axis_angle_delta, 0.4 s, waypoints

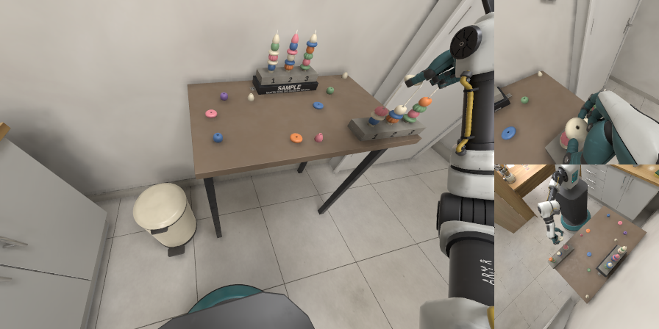R 550 -564 198, 44 19 -88, 40 -91 0, 21, tips 17 21 107, 17 71 108, 6 45 63, -10 42 56, -22 42 51. Base. Head -14 37. Camera 206 -26 409, 59 -19 -79, -24 -97 6

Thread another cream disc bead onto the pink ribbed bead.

position: -0.2 -2.4 -0.6; rotation: -0.62 0.26 -0.74 0.7; gripper: 0.6; thumb: 0.1 0.5 -0.2; index: 0.1 -0.7 -0.3; middle: 0.0 0.0 0.0; ring: 0.0 -0.1 0.1; little: 0.0 0.0 0.0
base: 0.0 0.0 0.0
